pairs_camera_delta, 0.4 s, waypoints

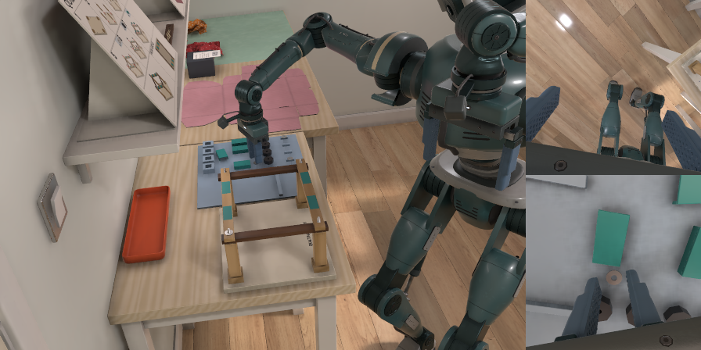R -22 -56 1574, 9 83 55, -47 -45 76, 28. L 302 -14 787, 8 83 55, -65 -37 66, 110. Base. Camera 840, -8 -83 -55

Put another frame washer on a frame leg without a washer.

R: position x=+1 y=+12 z=+8 rotation rx=+0.0 ry=-0.1 rz=+0.1 | L: position x=+0 y=+0 z=+0 | base forward=+0 left=+0 turn_left=+0.0
